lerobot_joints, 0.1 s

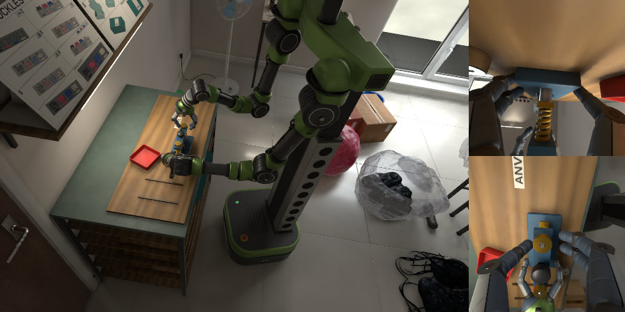R joints -12 2 121 -13 -85 -163, 501 -156 1012, -1 0 -100, -99 14 1, 41, tips 0 -31 145, 12 27 146, -12 28 146. L joints -10 11 82 -132 58 -3, 546 -34 917, -22 -69 -69, 95 -30 -1, 81, tips 0 51 145, 12 -51 147, -12 -44 146. Torso joints 714. Base. Camera 558 919 2082, -19 -62 -76, -98 17 11
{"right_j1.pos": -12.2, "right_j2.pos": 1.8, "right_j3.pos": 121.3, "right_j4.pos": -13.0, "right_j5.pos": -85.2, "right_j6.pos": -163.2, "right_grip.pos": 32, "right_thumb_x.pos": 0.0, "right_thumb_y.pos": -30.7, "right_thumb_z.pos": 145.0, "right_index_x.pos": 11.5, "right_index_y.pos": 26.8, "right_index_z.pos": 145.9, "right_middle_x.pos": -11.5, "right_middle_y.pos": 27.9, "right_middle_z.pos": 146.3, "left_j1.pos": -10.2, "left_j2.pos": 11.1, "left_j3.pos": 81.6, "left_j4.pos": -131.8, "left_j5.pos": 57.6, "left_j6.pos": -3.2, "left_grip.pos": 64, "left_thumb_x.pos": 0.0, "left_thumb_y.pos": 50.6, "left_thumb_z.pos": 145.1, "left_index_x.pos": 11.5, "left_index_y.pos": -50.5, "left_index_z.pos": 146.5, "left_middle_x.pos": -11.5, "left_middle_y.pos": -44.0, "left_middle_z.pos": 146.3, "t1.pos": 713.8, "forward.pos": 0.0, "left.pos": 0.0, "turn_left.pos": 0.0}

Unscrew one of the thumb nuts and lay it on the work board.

{"right_j1.pos": -14.5, "right_j2.pos": 0.3, "right_j3.pos": 123.0, "right_j4.pos": -18.2, "right_j5.pos": -87.5, "right_j6.pos": -156.2, "right_grip.pos": 75, "right_thumb_x.pos": 0.0, "right_thumb_y.pos": -62.7, "right_thumb_z.pos": 144.0, "right_index_x.pos": 11.5, "right_index_y.pos": 54.8, "right_index_z.pos": 146.9, "right_middle_x.pos": -11.5, "right_middle_y.pos": 54.9, "right_middle_z.pos": 146.3, "left_j1.pos": -10.2, "left_j2.pos": 10.7, "left_j3.pos": 81.7, "left_j4.pos": -131.6, "left_j5.pos": 57.0, "left_j6.pos": -3.8, "left_grip.pos": 52, "left_thumb_x.pos": 0.0, "left_thumb_y.pos": 27.6, "left_thumb_z.pos": 143.1, "left_index_x.pos": 11.5, "left_index_y.pos": -29.6, "left_index_z.pos": 145.5, "left_middle_x.pos": -11.5, "left_middle_y.pos": -29.9, "left_middle_z.pos": 145.3, "t1.pos": 713.7, "forward.pos": 0.0, "left.pos": 0.2, "turn_left.pos": 0.0}
